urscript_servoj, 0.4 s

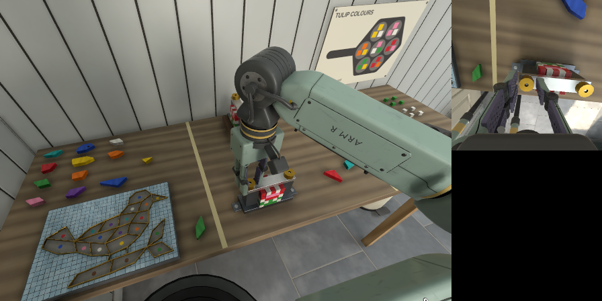R joints 100 101 -62 132 -63 103 -149, 488 -164 105, 0 0 -100, 12 -99 0, 32. Torso joints 615. Base. Camera 234 -25 487, 67 -21 -71, -30 -95 0
servoj([1.7537, 1.7556, -1.0786, 2.3067, -1.0917, 1.7908, -2.6030])
rq_move(187)
set_torso([0.615])
set_base([0.000, 0.000, 0.0000])

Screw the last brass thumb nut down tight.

servoj([1.7522, 1.7511, -1.0774, 2.3076, -1.0938, 1.7953, -2.6207])
rq_move(255)
set_base([0.000, 0.000, -0.0002])
